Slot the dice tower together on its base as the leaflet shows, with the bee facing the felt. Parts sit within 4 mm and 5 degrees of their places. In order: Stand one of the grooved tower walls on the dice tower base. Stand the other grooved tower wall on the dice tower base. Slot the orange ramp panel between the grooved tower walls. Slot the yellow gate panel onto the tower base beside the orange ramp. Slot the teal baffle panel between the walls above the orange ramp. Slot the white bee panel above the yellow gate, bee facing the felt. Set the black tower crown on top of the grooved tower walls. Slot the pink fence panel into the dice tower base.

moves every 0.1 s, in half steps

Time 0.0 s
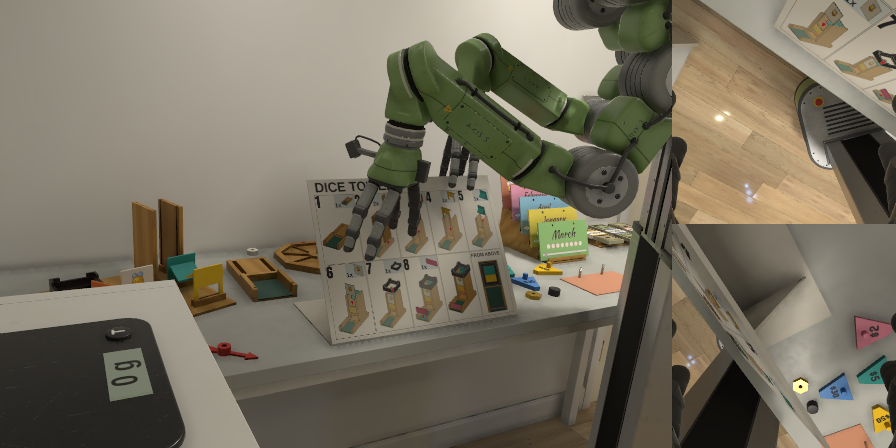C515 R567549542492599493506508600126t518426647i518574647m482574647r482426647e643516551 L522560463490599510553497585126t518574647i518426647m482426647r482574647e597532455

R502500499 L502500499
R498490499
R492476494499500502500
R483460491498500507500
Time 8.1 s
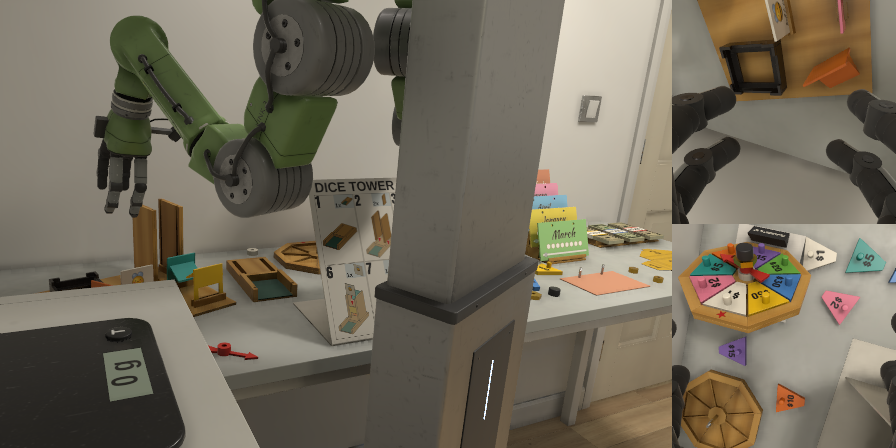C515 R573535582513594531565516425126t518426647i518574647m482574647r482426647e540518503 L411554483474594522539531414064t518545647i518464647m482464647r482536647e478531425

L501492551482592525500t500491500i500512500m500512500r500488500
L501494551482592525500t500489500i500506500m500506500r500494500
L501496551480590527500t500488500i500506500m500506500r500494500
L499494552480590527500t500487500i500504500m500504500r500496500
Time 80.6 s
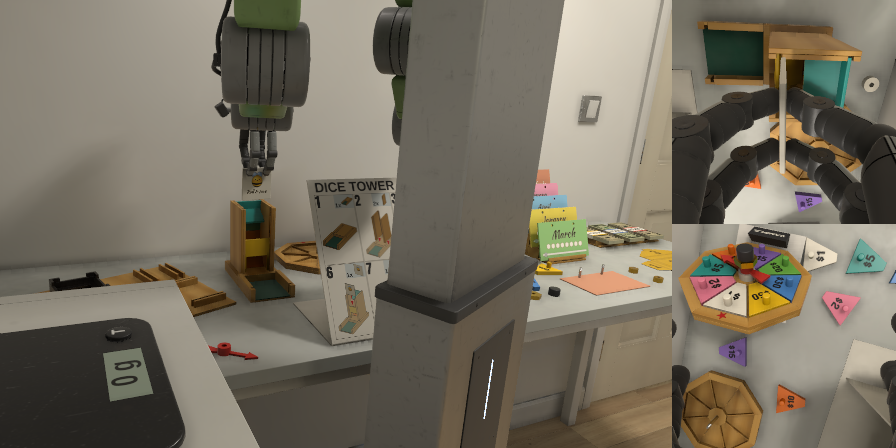C515 R573536583513594531565516425126t518426647i518574647m482574647r482426647e540517502 L461551544499600503456497590000t519506646i518492646m482493647r482507646e472509468

L505510496493502498500
hold
hold
hold
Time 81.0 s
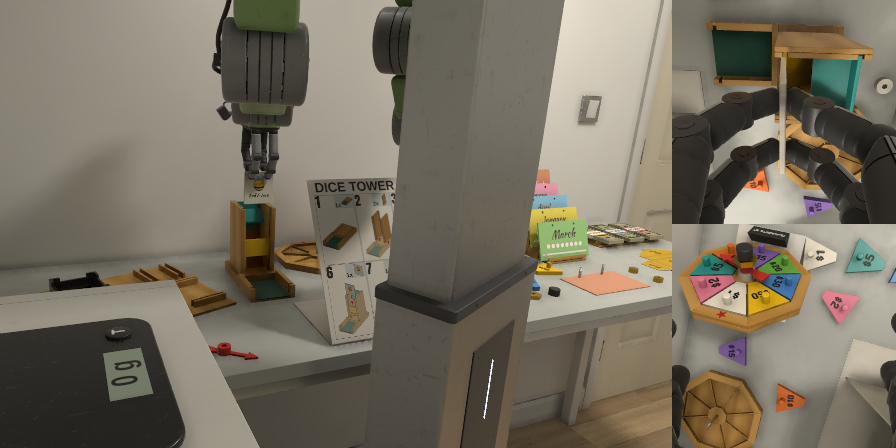C515 R573535582513594531565516425126t518426647i518574647m482574647r482426647e540517502 L462552543500600500456500590000t519506646i518492646m482493647r482507646e472508469

L498504501
L498510501
L499510498
L499510496
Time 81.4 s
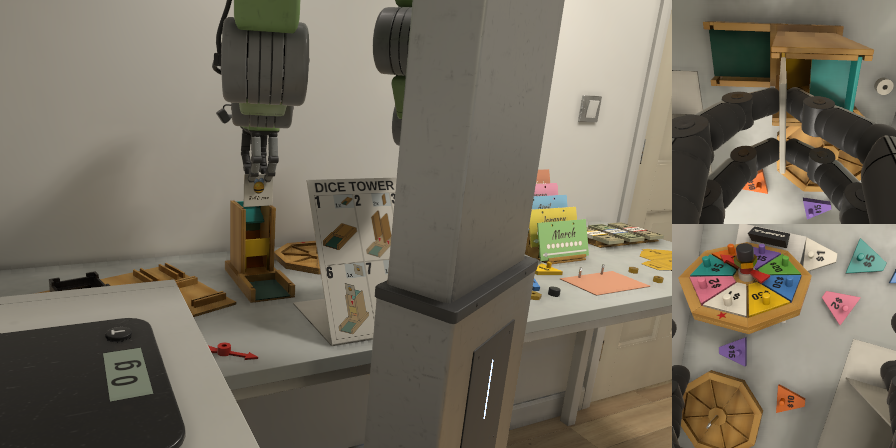C515 R573535582513594531565516425126t518426647i518574647m482574647r482426647e540517502 L462554544500600500456500590000t519506646i518492646m482493647r482507646e472509469

L499508496
L499510496
L500506497
hold
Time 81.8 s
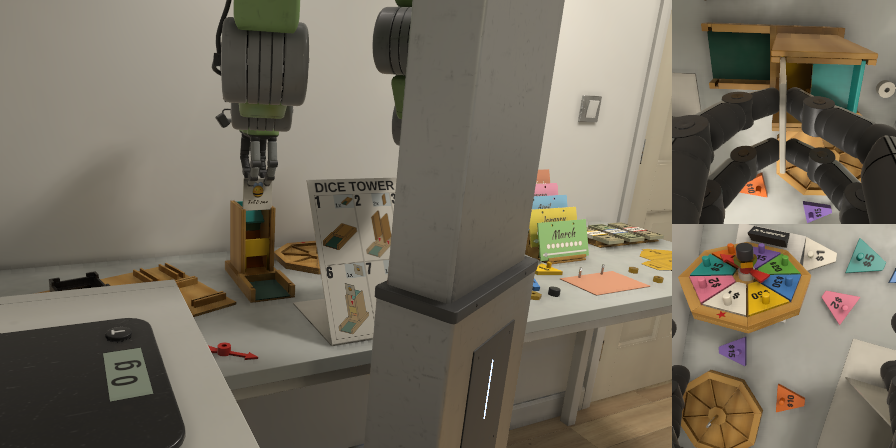C515 R573535582513594531565516425126t518426647i518574647m482574647r482426647e540517502 L461556544500600500456500590000t519506646i518492646m482493647r482507646e472510469

hold
L500512497
L500526497
L500540497
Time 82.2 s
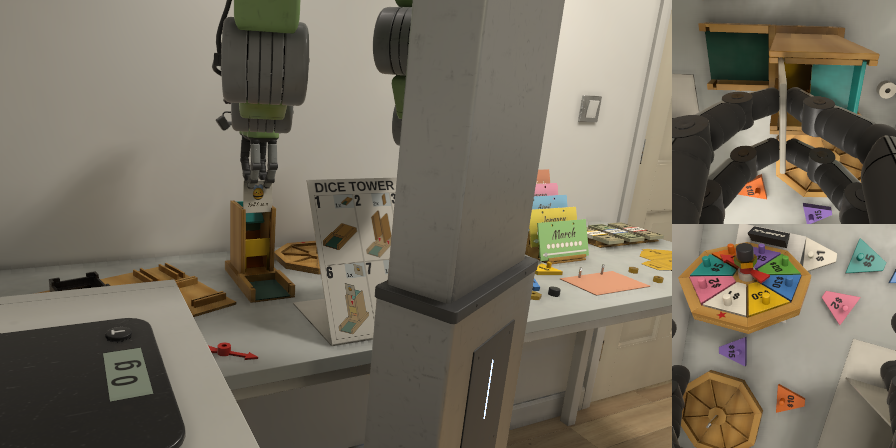C515 R573535582513594531565516425126t518426647i518574647m482574647r482426647e540517502 L462558544500600500456500590000t519506646i518492646m482493647r482506646e472511469

L502550496
L502554496
L500552497
L500540497
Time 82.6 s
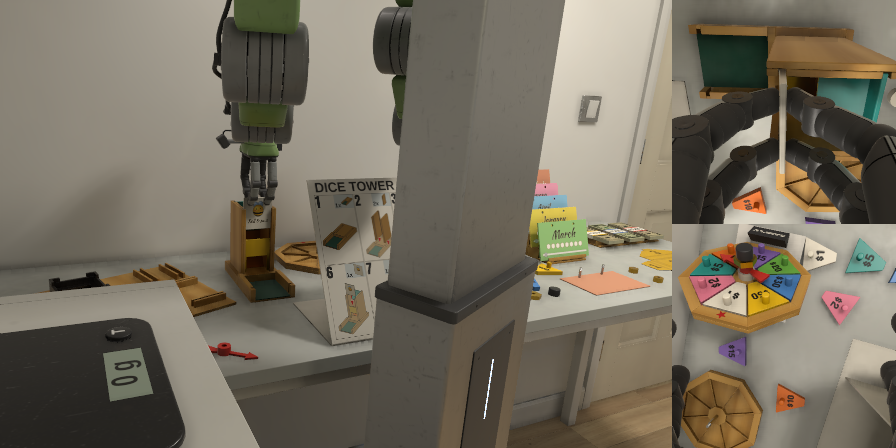C515 R573535582513594531565516425126t518426647i518574647m482574647r482426647e540517502 L462568544500600500457500590000t519506646i518492646m482492647r482506646e472515468

L499528498
L499520498
L499516498
L500510497
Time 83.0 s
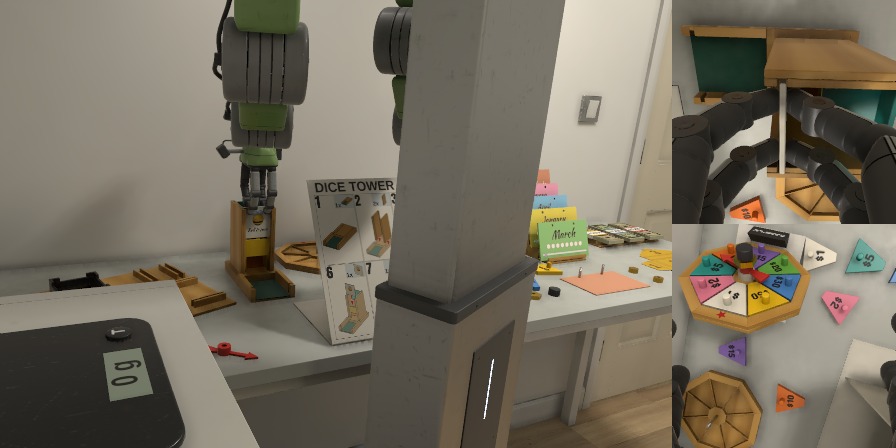C515 R573535582513594531565516425126t518426647i518574647m482574647r482426647e540517502 L462572544500600500457500590000t519506646i518492646m482492647r482506646e472517468

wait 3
Lt500491496i500513494m500513494r500488494
Lt500499500i500501500m500501500r500499500
Lt500501500i500499500m500499500r500501500
Lt500502500i500499500m500499500r500501500
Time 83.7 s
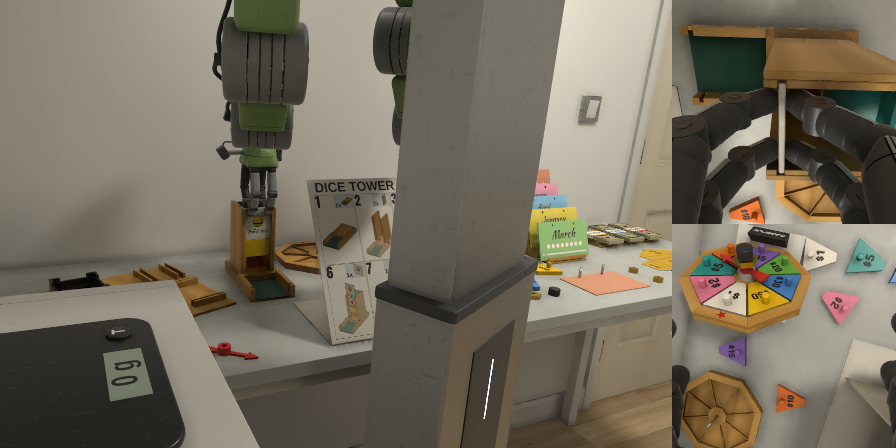C515 R573535582513594531565516425126t518426647i518574647m482574647r482426647e540517502 L462572544500600500456500590002t519507647i518490647m482490647r482508647e472517468

Lt500502499i500499499m500499499r500502499
Lt500503499i500498499m500498499r500503499
Lt500509500i500491500m500492500r500509500
Lt500514500i500485500m500486499r500513500
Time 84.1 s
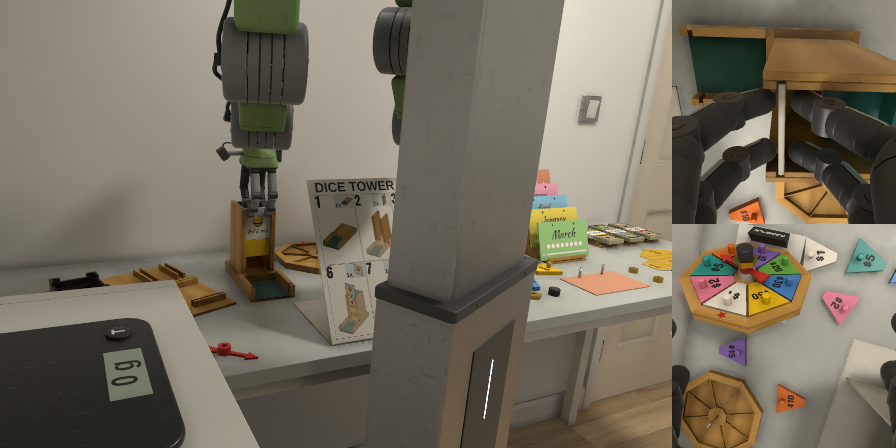C515 R573535582513594531565516425126t518426647i518574647m482574647r482426647e540517502 L462573544500600500456500590013t519514646i518485646m482486647r482513646e472517468

L499496496t500514501m500487500r500514501
Lt500509500i500493500
hold
hold
hold
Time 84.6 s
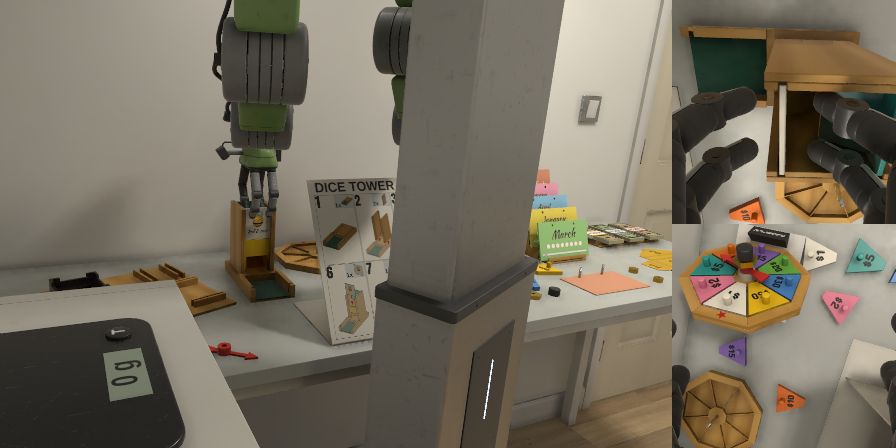C515 R573535582513594531565516425126t518426647i518574647m482574647r482426647e540517502 L462572544500600500456500590034t519525647i518475646m482475646r482525647e472517468

hold
L500484497t500506500i500494500m500494500r500506500
L498466494503500500500t500511500i500489500m500489500r500512500
L488452489511498504500t500516500i500484500m500484500r500516500
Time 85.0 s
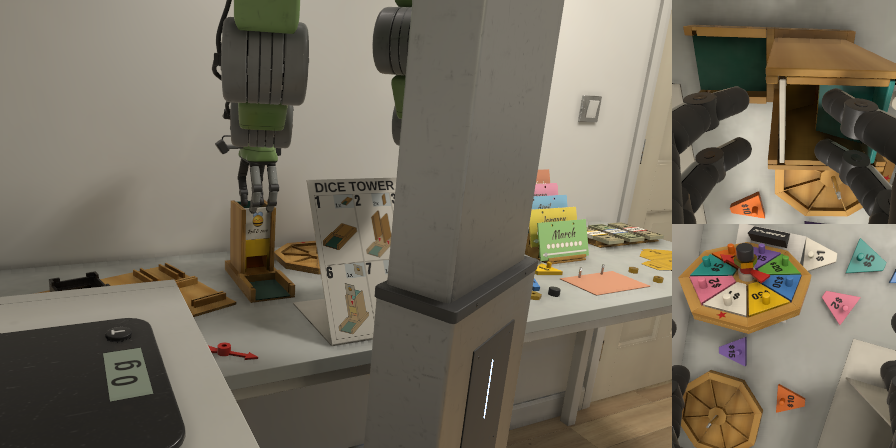C515 R573535582513594531565516425126t518426647i518574647m482574647r482426647e540517502 L461568544499600502456498590048t519533647i518468646m482468647r482532647e472516467

L472452479522494508500t500517500i500482500m500482500r500518500
L445472462532492510500t500518500i500481500m500481500r500519500
L420496447536492512500t500518500i500481500m500481500r500519500
L406514440531492513500t500518500i500481500m500481500r500519500
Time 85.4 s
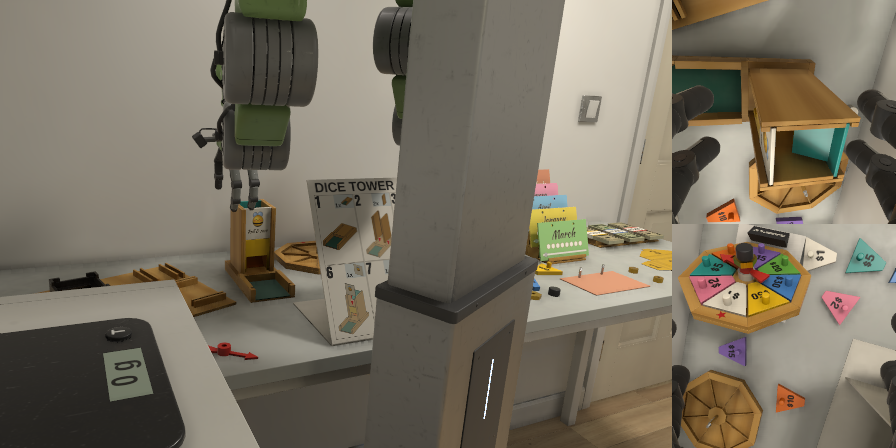C515 R573535582513594531565516425126t518426647i518574647m482574647r482426647e540517502 L448563536491597524453475584093t519555647i518446647m482446647r482554647e472523452

L406520443525492511500t500514500i500483500m500483500r500517500
L407524447516492510500t500510500
L408528449510492509500r500505499
L408528449503492510500
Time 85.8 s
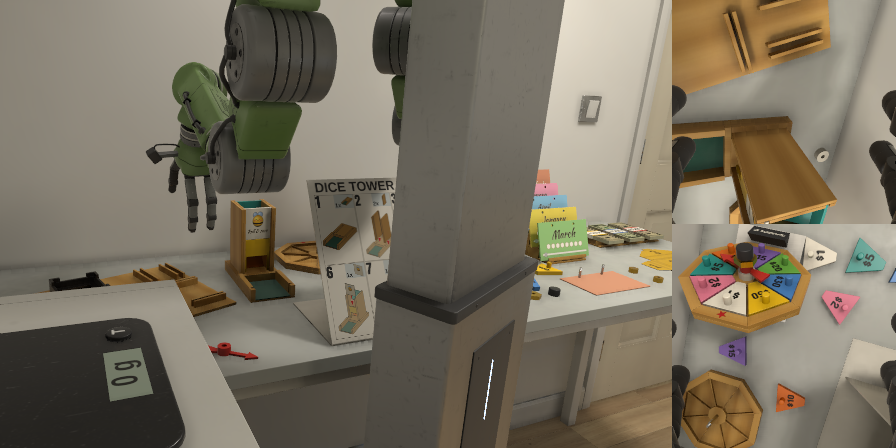C515 R573535582513594531565516425126t518426647i518574647m482574647r482426647e540517503 L428569525483593534450463578120t519568647i518432647m482432647r482568647e472528438

L408530449498492510500
L408532449494492508500
L409534450488490507500
L411536452481490505500
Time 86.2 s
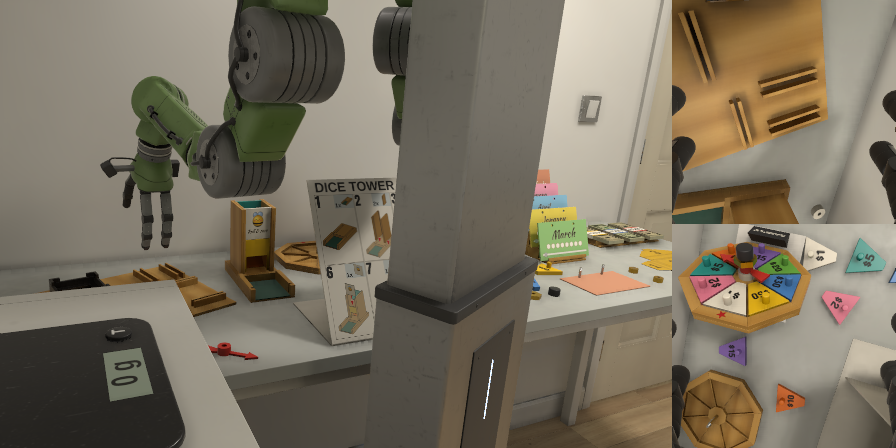C515 R573535582513594531565516425126t518426647i518574647m482574647r482426647e540517503 L408576515477594527447465577121t519568647i518432647m482432647r482568647e469529437

L412540453475490505500
L413544455468488503500
L417548457463486502500
L427550465459488503500
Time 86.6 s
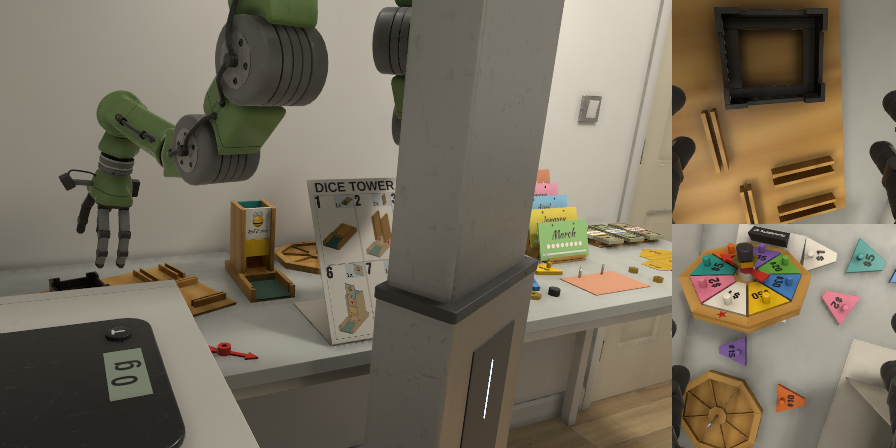C515 R573535582513594531565516425126t518426647i518574647m482574647r482426647e540517502 L390586505475597503441483579121t519568647i518432647m482432647r482568647e460527445

L440550472456488503500
L462540482464490504500
L482528491477494504500
L496516495487498503500
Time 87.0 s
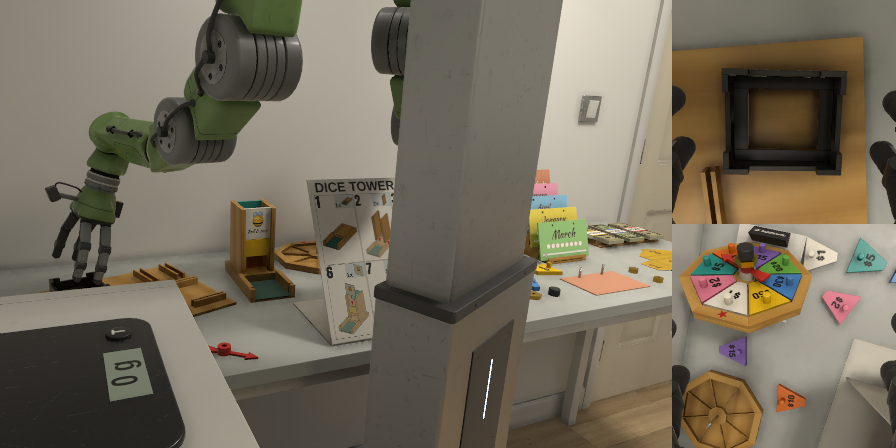C515 R573535582513594531565516425126t518426647i518574647m482574647r482426647e540517502 L382594501474594479436499577121t519568647i518432647m482432647r482568647e450522457

hold
hold
hold
hold
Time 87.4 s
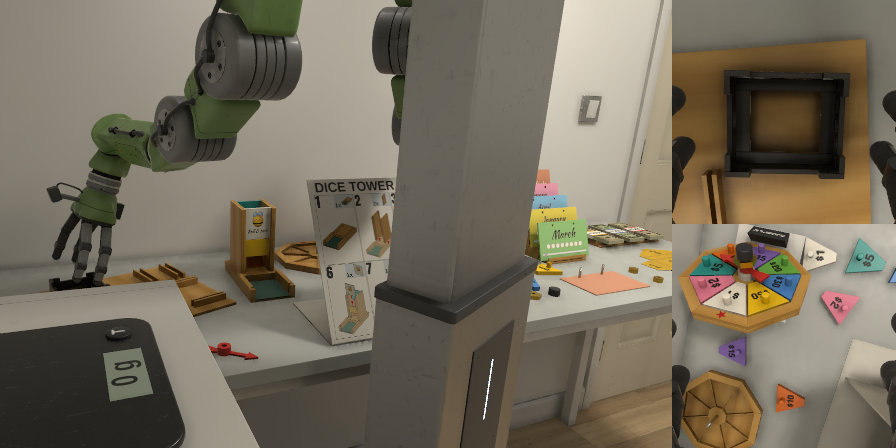C515 R573535582513594531565516425126t518426647i518574647m482574647r482426647e540517502 L383594501473594478436500577121t519568647i518432647m482432647r482568647e450522458

hold
L500500500
L501502502
hold
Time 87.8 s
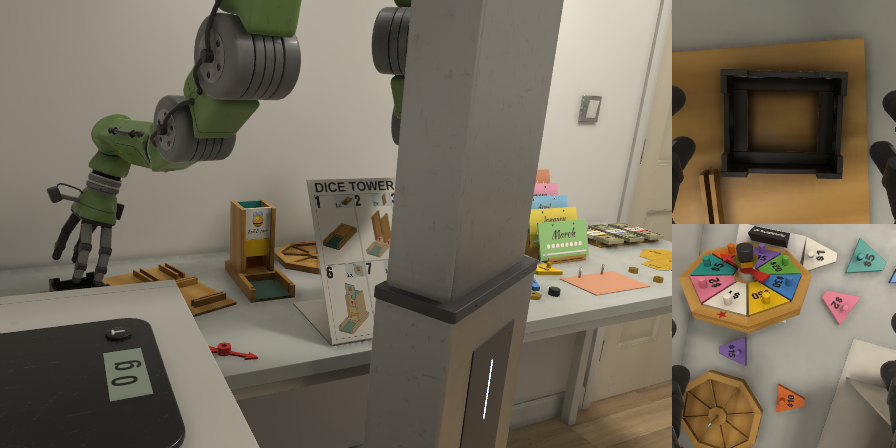C515 R573535582513594531565516425126t518426647i518574647m482574647r482426647e540517502 L382595502473594478437500577121t519568647i518432647m482432647r482568647e449522458

hold
hold
L503510500
L504522502
L504530502
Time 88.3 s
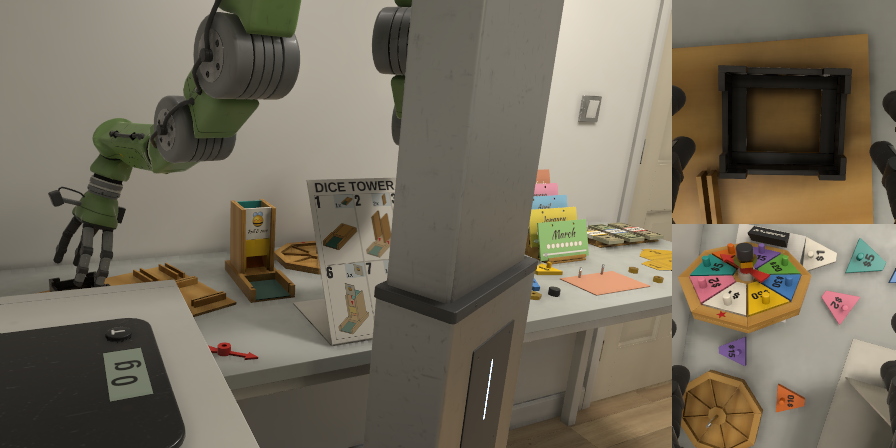C515 R573535582513594531565516425126t518426647i518574647m482574647r482426647e540517502 L383597502473594478436500577121t519568647i518432647m482432647r482568647e449522459

L504530502502500499500
L503530500
L502530499
L502526496
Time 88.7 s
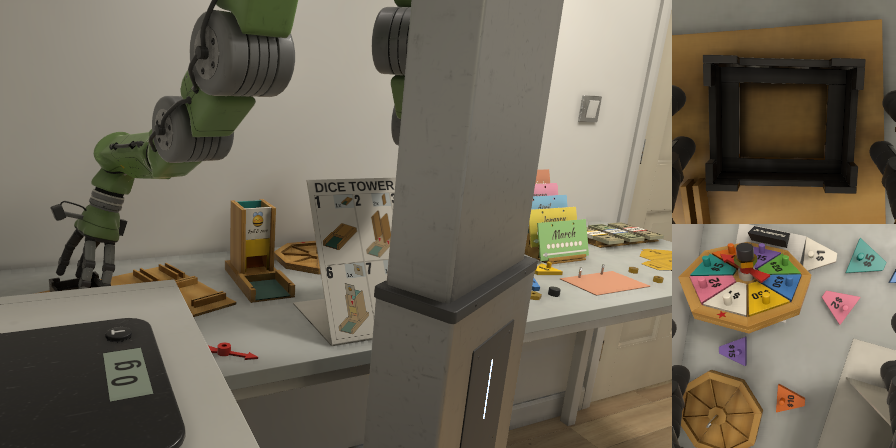C515 R573535582513594531565516425126t518426647i518574647m482574647r482426647e540517502 L383604502474594478436500577121t519568647i518432647m482432647r482568647e448522460

L500522497
hold
hold
L502498499
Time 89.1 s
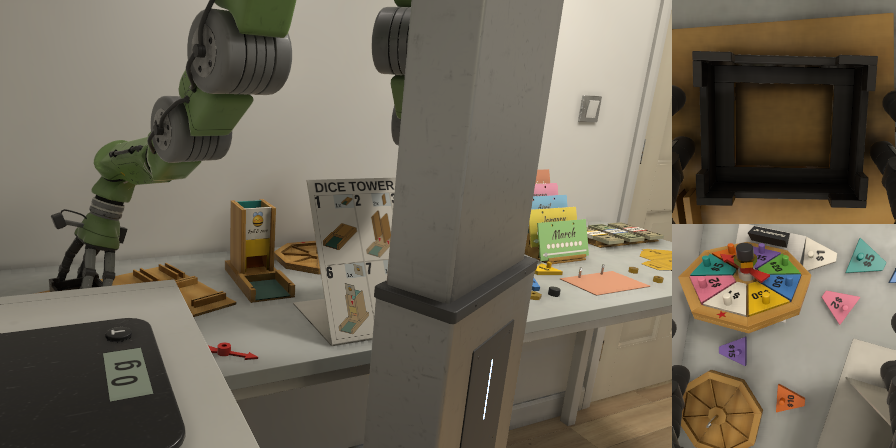C515 R573535582513594531565516425126t518426647i518574647m482574647r482426647e540517502 L383607502474594479436500577121t519568647i518432647m482432647r482568647e447522461

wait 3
L500498497
hold
hold
L500498497t500494500i500505500m500505500r500494500
Lt500488500i500511500m500510500r500489500
Lt500488500i500511500m500511500r500488500
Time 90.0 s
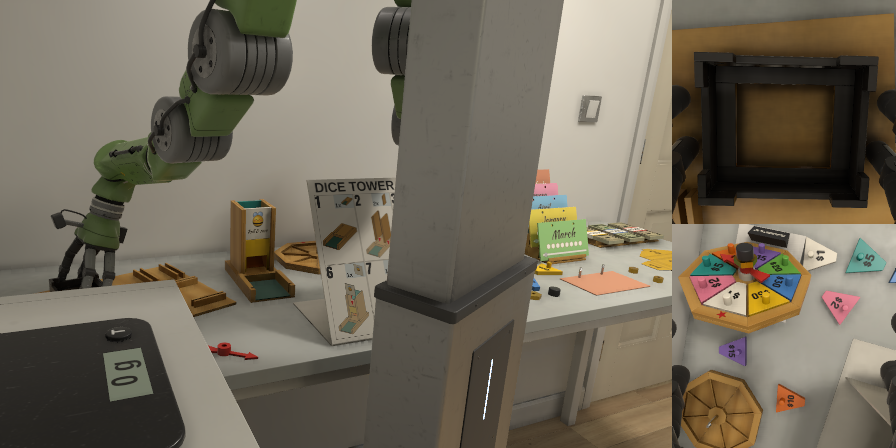C515 R573535582513594531565516425126t518426647i518574647m482574647r482426647e540517502 L383607502474594479436500577110t519562647i518437647m482437647r482562647e448522460

Li500511500m500510500r500488500
Lt500496500i500504500m500510500r500495500
Lt500503500i500501500m500500499r500499500
Lt500492501i500523500m500521500r500477500
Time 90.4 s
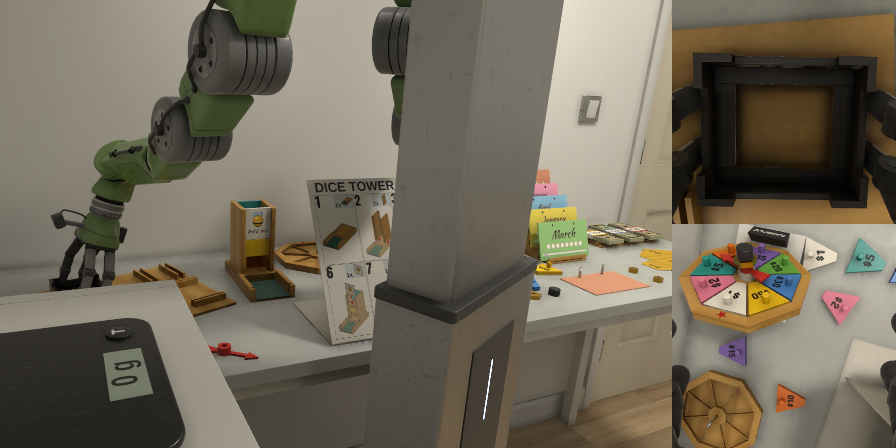C515 R573535582513594531565516425126t518426647i518574647m482574647r482426647e540517502 L383607502474594479436500577098t519557647i518443647m482444647r482556646e448522460

Lt500474501i500545495m500543496r500454494
Lt500461497i500560486m500559487r500438485
Lt500462496i500558486r500438484
L502492499
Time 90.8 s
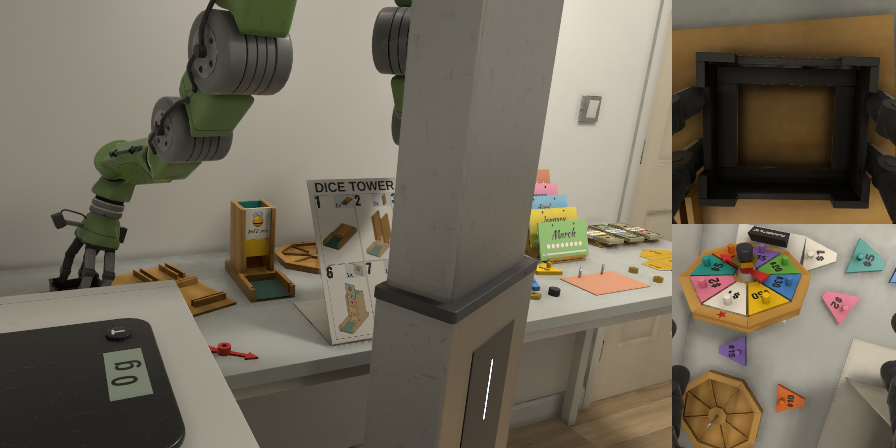C515 R573535582513594531565516425126t518426647i518574647m482574647r482426647e540517502 L383607502474594479436500577093t519555648i518447647m482447647r482555646e448522460

L503480500
L512460505
L523442512500502500500
L539430522500504500500
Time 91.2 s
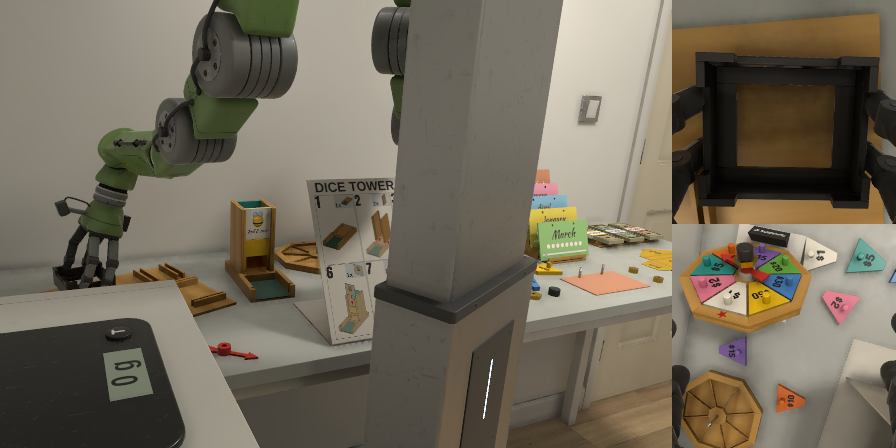C515 R573535582513594531565516425126t518426647i518574647m482574647r482426647e540517502 L386599504474594479437500578093t519555648i518447647m482447647r482555646e450523459

L557426534500506500500
L570428543499506498500
L576432548499506498500
L579438551499506498500
